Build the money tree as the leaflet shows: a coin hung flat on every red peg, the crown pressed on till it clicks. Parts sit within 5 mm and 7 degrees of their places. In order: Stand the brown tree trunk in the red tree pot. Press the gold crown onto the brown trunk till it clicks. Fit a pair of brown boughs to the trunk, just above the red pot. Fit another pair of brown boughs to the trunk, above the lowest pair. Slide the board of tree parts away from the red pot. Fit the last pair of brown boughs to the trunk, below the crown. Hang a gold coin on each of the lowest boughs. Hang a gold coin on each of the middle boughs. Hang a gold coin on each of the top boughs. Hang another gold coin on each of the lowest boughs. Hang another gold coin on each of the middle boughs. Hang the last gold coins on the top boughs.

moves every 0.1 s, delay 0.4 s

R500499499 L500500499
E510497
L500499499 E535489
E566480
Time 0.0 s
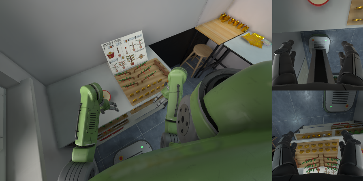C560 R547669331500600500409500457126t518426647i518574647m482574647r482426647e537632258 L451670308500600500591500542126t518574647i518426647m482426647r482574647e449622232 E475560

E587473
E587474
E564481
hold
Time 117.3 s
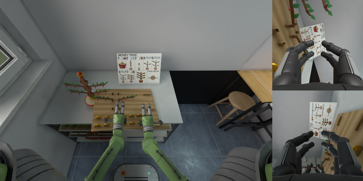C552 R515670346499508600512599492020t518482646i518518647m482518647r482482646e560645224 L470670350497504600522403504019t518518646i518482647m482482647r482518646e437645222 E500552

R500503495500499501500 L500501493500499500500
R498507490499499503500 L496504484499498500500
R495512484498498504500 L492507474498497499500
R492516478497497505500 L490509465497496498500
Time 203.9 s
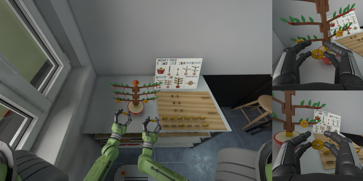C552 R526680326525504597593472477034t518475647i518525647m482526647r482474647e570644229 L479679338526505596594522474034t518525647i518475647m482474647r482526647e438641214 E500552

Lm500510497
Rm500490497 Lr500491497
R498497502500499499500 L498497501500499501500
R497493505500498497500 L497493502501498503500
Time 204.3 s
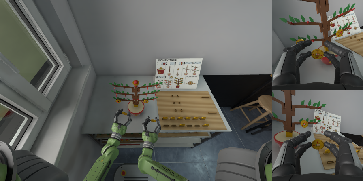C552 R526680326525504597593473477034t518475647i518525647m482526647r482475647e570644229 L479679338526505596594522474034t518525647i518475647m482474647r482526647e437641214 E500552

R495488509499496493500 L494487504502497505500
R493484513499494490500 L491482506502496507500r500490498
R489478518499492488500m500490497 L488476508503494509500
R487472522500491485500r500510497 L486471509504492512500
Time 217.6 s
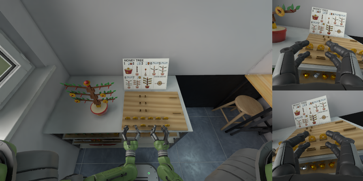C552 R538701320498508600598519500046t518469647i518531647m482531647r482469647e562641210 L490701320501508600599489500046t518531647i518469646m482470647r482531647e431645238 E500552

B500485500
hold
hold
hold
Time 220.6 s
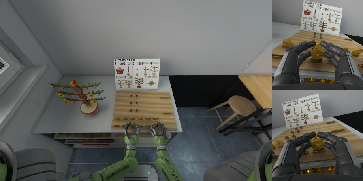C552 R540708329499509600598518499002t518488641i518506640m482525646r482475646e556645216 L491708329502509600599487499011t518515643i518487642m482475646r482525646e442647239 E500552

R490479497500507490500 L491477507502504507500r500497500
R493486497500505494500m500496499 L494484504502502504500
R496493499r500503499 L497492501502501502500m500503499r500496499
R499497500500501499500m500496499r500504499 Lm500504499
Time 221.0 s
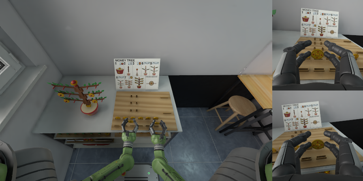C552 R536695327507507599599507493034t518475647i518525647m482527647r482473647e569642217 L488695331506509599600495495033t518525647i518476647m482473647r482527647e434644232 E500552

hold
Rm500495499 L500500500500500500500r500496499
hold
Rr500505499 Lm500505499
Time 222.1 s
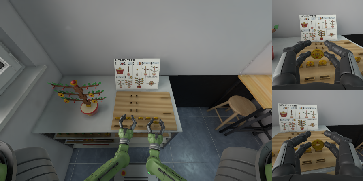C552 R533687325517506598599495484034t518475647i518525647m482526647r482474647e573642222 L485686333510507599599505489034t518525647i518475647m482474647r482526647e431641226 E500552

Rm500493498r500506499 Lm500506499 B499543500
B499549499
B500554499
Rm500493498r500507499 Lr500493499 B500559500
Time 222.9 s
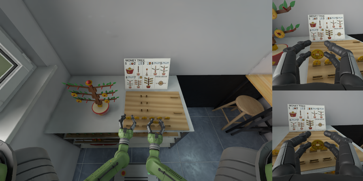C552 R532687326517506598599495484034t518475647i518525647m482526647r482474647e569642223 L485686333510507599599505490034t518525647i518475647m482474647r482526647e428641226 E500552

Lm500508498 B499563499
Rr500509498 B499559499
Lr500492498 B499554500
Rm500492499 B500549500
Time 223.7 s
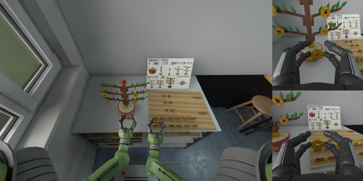C552 R533687325517506598599495484034t518475647i518525647m482526646r482474647e571642222 L486686333510507599599504489034t518525647i518475647m482474647r482526647e429641226 E500552

Rm500491498 B500508500
Lr500491498
Rm500491497r500509497
hold
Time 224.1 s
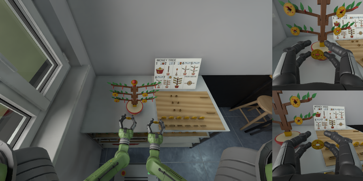C552 R534687325517506598598495483034t518475647i518525647m482526647r482474647e574642222 L486686333510507599599504489034t518525647i518475647m482474647r482526647e433642226 E500552

Rr500510497 Lm500509498
hold
hold
Rm500490498
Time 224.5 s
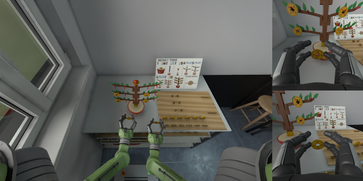C552 R533687325517506598599495484034t518475647i518525647m482526647r482474647e573642222 L485686333510507599599505489034t518525647i518475647m482474647r482526647e431642226 E500552

Rr500510498 Lm500510498
Lr500490498
Rm500490497
hold
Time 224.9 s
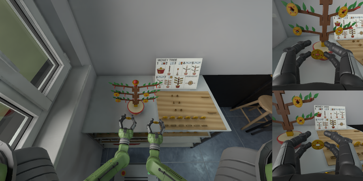C552 R533687325517506598599495484034t518475647i518525647m482526647r482474646e573642222 L485686333510507599599505489034t518525647i518475647m482474647r482526647e431642226 E500552

hold
R498495502500499498500m500490497 L498493502500498502500
R496489504500499496500 L497485506500495504500
R494482507500498494500 L495474510500492507500
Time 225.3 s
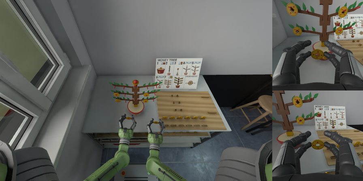C552 R533687325517506598599495484034t518475647i518525647m482526647r482474647e573642222 L485686333510507599599505489034t518525647i518475647m482474647r482526647e431642226 E500552

R490475510499497491500r500511497 L493465514500491510500
R487465514499496486500m500489498 L490455517498490513500r500489497
R483455518500494482500 L487448519496491515500m500511497
R481448521500494480500 L485447516494496517500
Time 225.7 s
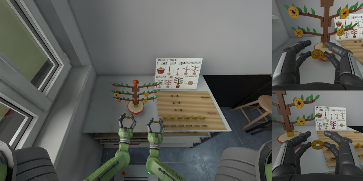C552 R532685326516506599598492484034t518475647i518525647m482526646r482474647e573642222 L484683334507507600599508493034t518525647i518475647m482474647r482526647e431641226 E500552

R480445522500494479500 L483449512493501517500
R480445522501494479500m500489497 L482452508497505516500
R481448521501494480500 L481455506501507514500e502490479
R483455518501494482500r500512497 L483460504506507512500e504499479
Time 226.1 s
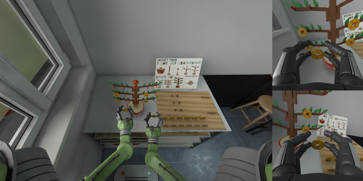C552 R526671332511505599596473491034t518475647i518525647m482526647r482474647e571641220 L480665341492510599597525505034t518525647i518475647m482474647r482526647e433638227 E500552

R486464514501495485500e493499504 L486465503509506509500e506500482
R491475510501497490500e492504507 L490476501508504506500e505501488
R495484506501498494500e494504505 L494485501506502503500e504501493
R498492503e497501502 L497492501504501502500
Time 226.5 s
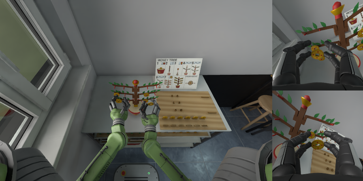C552 R518648342504502600584446498034t518475647i518525647m482526647r482474647e566641222 L472646346495514599588547498034t518525647i518475647m482474647r482526647e434631219 E500552

Rm500488497e499499501
hold
Lm500512497r500488497
hold
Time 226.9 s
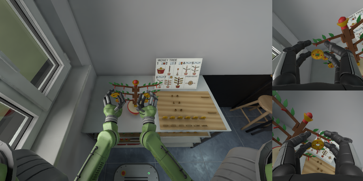C552 R514637347499501600575433501034t518475647i518525647m482526647r482474647e563642225 L468635346500504600584555498034t518525647i518475647m482474647r482526647e436631214 E500552

Rm500488496
Lm500512496r500488496
hold
R500500499r500513497
hold
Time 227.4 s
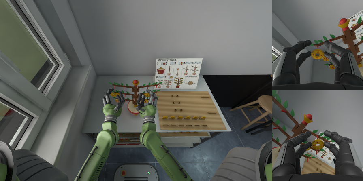C552 R513636347499501600574432501034t518475647i518525647m482526647r482474647e563642225 L468633347501501600583556498034t518525647i518475647m482474647r482526647e436631214 E500552

hold
Lr500488497
R500500504m500488497r500513496 L500500503
R501500510499501501500 L500500510500499501500
R501500518498502503500 L500500517
R500500523497502504500r500513496 L500502522499499502500m500513497
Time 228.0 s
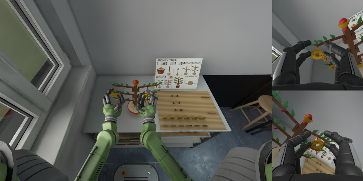C552 R513636347498501600574432501034t518475647i518525647m482525646r482474647e563642224 L468633347501501600583556499034t518525647i518475647m482474646r482525646e436632214 E500552

R500500523497502503500 L500502522499499502500
R500500517498501502500 L500502517
R501500512 L501500511500500501500
R500500508 L501499508
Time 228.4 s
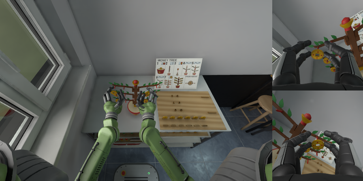C552 R514636353500502600576435501034t518475647i518525647m482526647r482475647e560643227 L468633352500501600582557499034t518525647i518475647m482475646r482526646e438633217 E500552

R500501507m500487497 L500500507
R500502506 L500502506r500487497
R500501504 L500502505
R500501502
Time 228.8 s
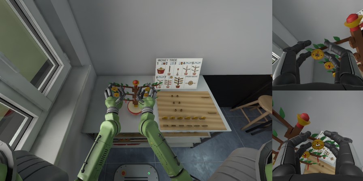C552 R514637359501504600577437502034t518475647i518525647m482526647r482475647e555643232 L468634359499502600581559500034t518525647i518475647m482475647r482526646e442634223 E500552

R500500500
Rm500486496
hold
hold
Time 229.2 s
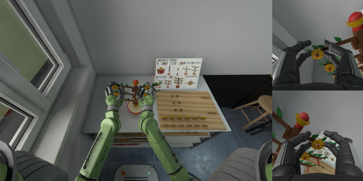C552 R514637362501505600577437502034t518475647i518525647m482526647r482475646e553644234 L468635361499502600581559500034t518525647i518475647m482475647r482526647e443634226 E500552

hold
R500499499 L501500498
hold
Rr500513497
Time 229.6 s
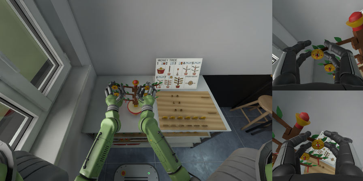C552 R514637362501505600577437502034t518475647i518525647m482526647r482475646e553644235 L468635362499502600581559500034t518525647i518475647m482475647r482526647e443634226 E500552

Rm500485496
hold
Rt500497500i500503500m500488496r500510497 Lt500503500i500498500m500511497r500489497
R500499499t500493500i500507500m500494497r500505497 Lt500507500i500493500m500505498r500495498
Rm500495497r500504497 Lm500504498r500496498
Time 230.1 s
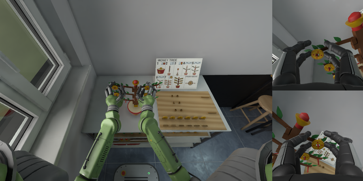C552 R514637362501505600577437502034t518475647i518525647m482526647r482475646e553644234 L468635361499502600581559500034t518525647i518475647m482475647r482526647e443634226 E500552

Rm500497498r500504498 Lm500503498r500497498
Rm500498499r500503499 Lm500502499r500498499
Rm500499499r500502499 Lm500501499r500499499
Rm500500499r500501500 Lm500500499r500500499
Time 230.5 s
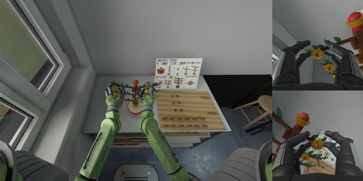C552 R514637362501505600577437502043t518470647i518529647m482525646r482473646e553644234 L468635361499502600581559500043t518530647i518471647m482474646r482526646e443634226 E500552

Rm500501500r500499500 Lm500499500r500501500
Rm500501501 Lm500499500r500501500
Rm500502501r500498500 Lm500498501r500502501
Rm500503501r500497501 Lm500496501r500504501
Rm500504501r500496501 Lm500496501
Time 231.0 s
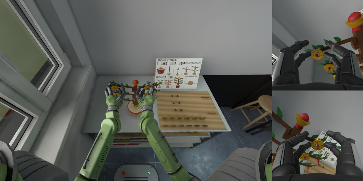C552 R514637362501505600577437502048t518468647i518532647m482527645r482473645e553644234 L468635361499502600581559500048t518532647i518468647m482473645r482527645e443634226 E500552

hold
Rt500501500i500499500m500500501r500501500 Lt500498500i500502500m500501501r500499501
R501500492t500505500i500495500m500495500r500505500 L500500493t500495500i500506500m500505500r500495500
R501501483502500500500 L499501484502500499500t500495500
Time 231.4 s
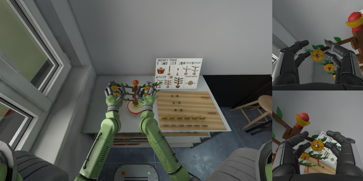C552 R514637362501505600577437502048t518468647i518532647m482529646r482471646e553644234 L468635361499502600581559500048t518532647i518468647m482471646r482529646e443634226 E500552

R502502482503499499500t500505500i500495500m500495500r500505500 L498502483t500495500i500506500m500506500r500495500
R503503488503499499500t500505500i500495500m500495500r500504500 L498503489503500499500t500495500i500506500m500505500r500495500
R504505494504500499500t500505500i500495500m500495500r500504500 L498504494503500499500t500495500i500506500m500505500r500495500
R504505498504500498500t500505500i500495500m500495500r500504500 L497505497503500499500t500495500i500506500m500505500r500495500
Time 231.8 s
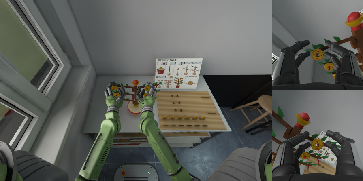C552 R514637360501504600577436502043t518471647i518530647m482529647r482471646e554644233 L468635359499502600581559500042t518529647i518471647m482471647r482529647e443634225 E500552

R503505499503499498500t500505500i500495500m500495500r500504500 L497505499502500499500t500495500i500506500m500505500r500495500
R503504499503499499500t500505500i500495500m500495500r500504500 L498504500502500499500t500495500i500506500m500505500r500495500
R503504499503499499500t500505500i500495500m500495500r500504500 L498503499502500499500t500495500i500506500m500505500r500495500
R502503499503499499500t500505500i500495500m500495500r500504500 L498503499503500499500t500495500i500506500m500505500r500495500
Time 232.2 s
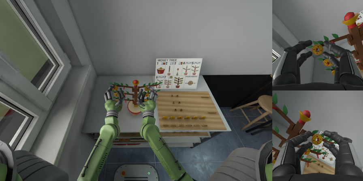C552 R515639356501499600576435499030t518477647i518524647m482523647r482476646e557644230 L467637355499498600582557502028t518522647i518478647m482477647r482523647e441636221 E500552

R502503500t500505500i500495500m500495500r500504500 L498503500t500495500i500506500m500505500r500495500
R502502501502500500500t500505500i500495500m500495500r500504500 L498502501502500500500t500495500m500505500r500495500
R502502502t500504500i500495500m500495500r500504500 L498502502t500496500m500505500r500495500
R501502502501500499500t500503500i500495500m500496500r500504500 L499501502t500495498i500508497m500508497r500493497
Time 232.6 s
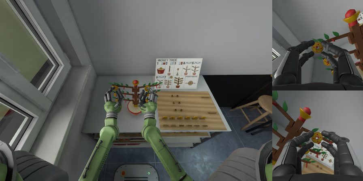C552 R516641356499495600575434498018t518484647i518518647m482517647r482481646e557644227 L466638355499495600583556504015t518516647i518485647m482483647r482517647e441638220 E500552

R501500502r500504500 L500500502t500499500i500501500m500501500r500499500
R500500501i500499500r500502500 L500500501i500499500m500500501r500500501
R500500502r500502500 L500500502
R500500504i500499500r500502500 L500500503
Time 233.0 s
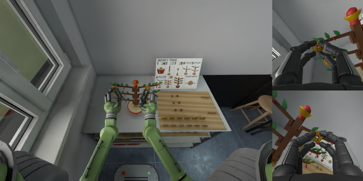C552 R517642356499493600575433496007t518489647i518512647m482511647r482486646e557645227 L465639356499492600583556505004t518510647i518490647m482489647r482511647e442640220 E500552

R500500505 L500500504
R500500504 L500500504
R500500503 L500500504
R500500503 L500500503
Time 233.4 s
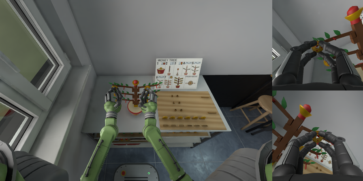C552 R517642358499493600574433496004t518491647i518510647m482510647r482489646e556645228 L465640357499492600583556505003t518510647i518491646m482490647r482510647e442640221 E500552

R500500502i500501500 L500500502
L500499500
R500499491 L500499490
R501499479 L500500479
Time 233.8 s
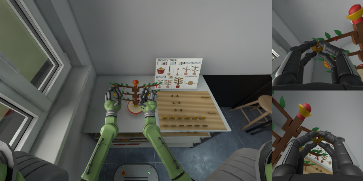C552 R517642359499492600574433496003t518491647i518509647m482510647r482490646e555645229 L465640359499492600583556505003t518510647i518490646m482490647r482510647e443641223 E500552

R504503477 L498504477
R507507484 L495507484
R510510493 L493511493
R510511498 L492512499
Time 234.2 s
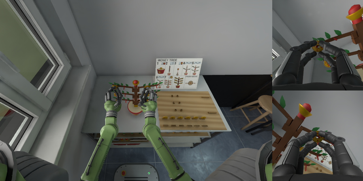C552 R517642357499493600574433496003t518491647i518510647m482510647r482490646e555645229 L465640357499493600583555505003t518510647i518490646m482490647r482510647e443640222 E500552

R507508501 L494510501
R503504501
hold
hold
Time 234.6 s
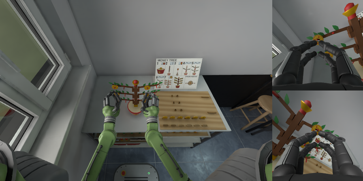C552 R520645353499492600574433496003t518491647i518510647m482510647r482490646e559644224 L463644352499493600583556505003t518510647i518490646m482490647r482510647e441640217 E500552

R502504495500500503500t500499500i500501500m500501500r500499500 L503505495500499498500t500501500i500499500m500499500
R504511491499500505500t500493500i500507500m500507500r500494500 L507511492500499497500t500506500i500494500m500494500r500506500
R506519487498500508500t500488500i500512500m500512500r500488500 L512520489499499496500t500512500i500488500m500488500r500512500
R507525483498499512500t500484500i500516500m500516500r500484500 L517527486499498495500t500516500i500484500m500484500r500516500
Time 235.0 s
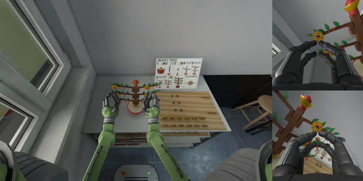C552 R521647352499493600574433496003t518491647i518510647m482510647r482490646e559644222 L461645352499493600583556505003t518510647i518490646m482490647r482510647e441641215 E500552

R510534477497499516500t500485500i500515500m500515500r500484500 L521536481499497493500t500515500i500484500m500484500r500516500
R512541472497500518500 L524542477499497491500
R514545469496500520500m500506500 L526547474498498491500
R514547468496500521500t500499500 L527548473498498491500
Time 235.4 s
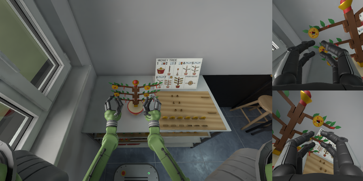C552 R523653348499494600580440497021t518481647i518518647m482518647r482483646e560644220 L465652348497494600586551506020t518519647i518483646m482483647r482517647e439641216 E500552

R514548468496500522500m500501500 L526547472498499491500
R514547469496501522500 L525547470497500490500
R513544471496501520500 L523545469496502489500
R512540473496501518500 L521541470495503490500
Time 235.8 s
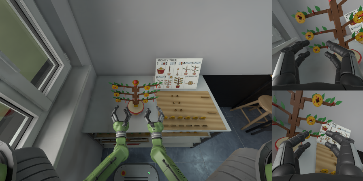C552 R528671336499499600593464501045t518469647i518530647m482530647r482470646e565642214 L475670338493496600591541508045t518531647i518470647m482470647r482530647e432643222 E500552

R510533478497501515500 L517534474494503491500
R507526483498501512500 L514527479494503492500
R505518488498501508500 L509519485495503494500
R503511492498501505500 L506512490497502496500
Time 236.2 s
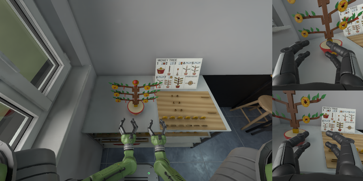C552 R533688325499504600600491501045t518469647i518530647m482531647r482469646e570640212 L484687327493500600596528507045t518531647i518469647m482469647r482531647e432646234 E500552

R502505497 L503506495
R501502499
R500500500500500500500
hold
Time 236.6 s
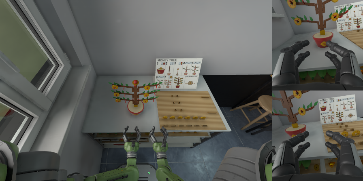C552 R537701317499508600600510500045t518469647i518530647m482531647r482469646e573640215 L491700317498507600599517501045t518531647i518469647m482469647r482531647e434647239 E500552

hold
hold
hold
R499500500 L499501501
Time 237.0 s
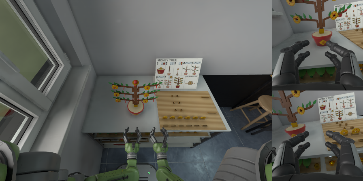C552 R537701316500508600599511499045t518469647i518530647m482531647r482469646e574640215 L491701316499508600599516500045t518531647i518469647m482469647r482531647e435647239 E500552

R499500501
R499500501 L500500501
hold
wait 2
B501498500
